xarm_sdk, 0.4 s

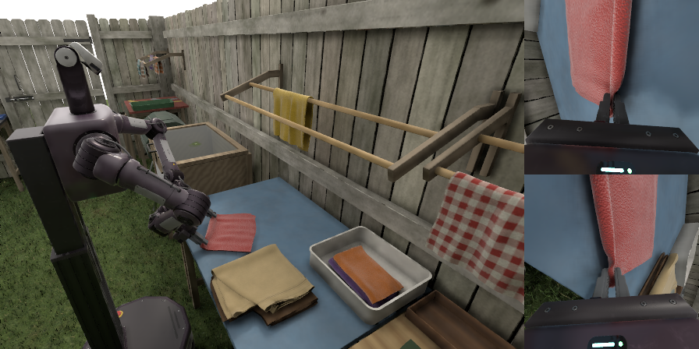R 361 -149 27, 61 -35 -71, 61 -36 70, 10. L 465 24 26, 61 -36 -71, -61 35 -71, 6. Base. Camera 142 -1091 811, 43 79 -44, 88 -48 -1
right.set_servo_cartesian([360.8, -149.1, 27.3, 135.6, -0.4, 59.7])
right.set_gripper_position(76)
left.set_servo_cartesian([464.7, 24.2, 26.5, -135.1, -0.2, -120.2])
left.set_gripper_position(43)
base.move(0.0, 0.0, 0.0)

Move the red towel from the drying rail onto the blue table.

right.set_servo_cartesian([359.5, -147.9, 31.3, 135.3, -0.6, 59.7])
right.set_gripper_position(192)
left.set_servo_cartesian([463.5, 24.4, 30.8, -135.2, -0.2, -120.3])
left.set_gripper_position(135)
base.move(0.1, -0.1, 0.0)
